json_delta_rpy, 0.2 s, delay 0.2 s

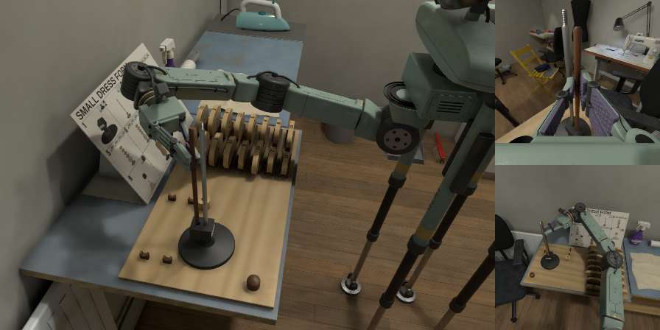R 729 311 278, -62 75 -21, 77 64 0, 9. Base. Camera 590 875 756, 3 -76 -65, -100 -8 4

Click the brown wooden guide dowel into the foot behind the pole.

{"arm": {"position": {"x": -0.2, "y": 0.1, "z": -2.8}, "grip": 0.00}}
